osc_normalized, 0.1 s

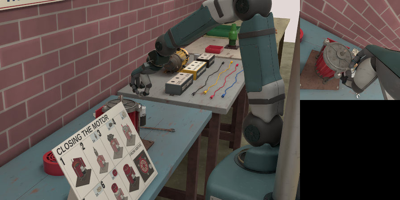R 555 -106 232, -1 2 -100, 97 -26 -1, 2, tips 18 34 106, 18 58 108, 7 44 67. Base. Camera -236 1032 720, 52 -79 -34, -83 -56 2

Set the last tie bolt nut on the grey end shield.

[0.000, 0.000, 0.000, 0.023, -0.014, -0.033, 1.00, 0.000, 0.000, 0.000, 0.000, 0.000, 0.000, 0.000, 0.000, 0.000, 0.000, 0.000, 0.000]
